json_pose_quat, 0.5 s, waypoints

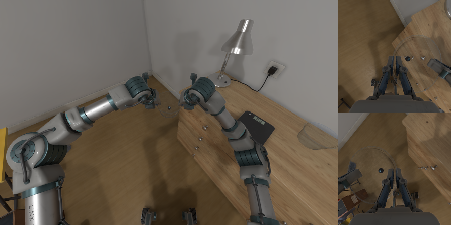R 677 -66 402, 50 21 -84, 0 -97 -24, 5. L 680 58 402, 50 -19 -85, 1 -98 22, 5. Base. Head 0 52. Camera 255 -3 869, 62 0 -79, 0 -100 0
{"right": {"position": [0.677, -0.066, 0.402], "rotation": [0.116, -0.959, 0.033, -0.255], "gripper": 0.005}, "left": {"position": [0.680, 0.058, 0.402], "rotation": [0.107, 0.961, 0.032, 0.255], "gripper": 0.005}, "base": [0.000, 0.000, 0.000], "head": [-0.001, 0.901]}

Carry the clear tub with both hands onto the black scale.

{"right": {"position": [0.677, -0.064, 0.400], "rotation": [0.108, -0.960, 0.030, -0.255]}, "left": {"position": [0.682, 0.062, 0.402], "rotation": [0.110, 0.960, 0.034, 0.255]}, "base": [-0.005, -0.004, -0.086]}
